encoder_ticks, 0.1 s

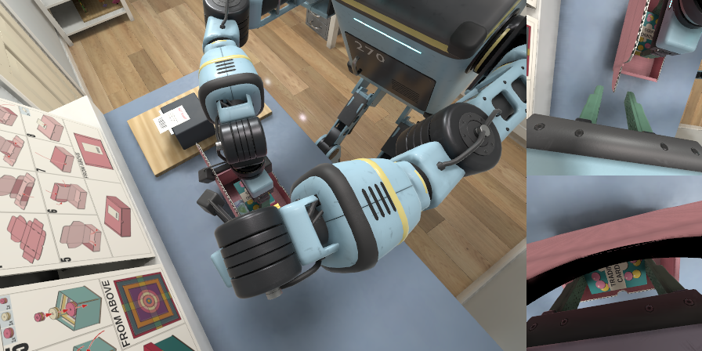R joints 126 5 -98 67 98 -85 73, 581 0 94, 0 0 -100, -21 -98 0, 88. L joints 127 3 -68 21 87 -104 -80, 679 126 210, -9 -25 -96, -98 19 4, 35. Torso joints 364. Camera 724 239 687, -28 -38 -88, -73 68 -6
3476,2108,935,2807,3161,1076,2878,88,3492,2077,1276,2283,3038,862,1140,35,364

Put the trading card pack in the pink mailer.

3451,2104,927,2800,3143,1094,2877,78,3493,2072,1275,2273,3037,862,1135,35,364
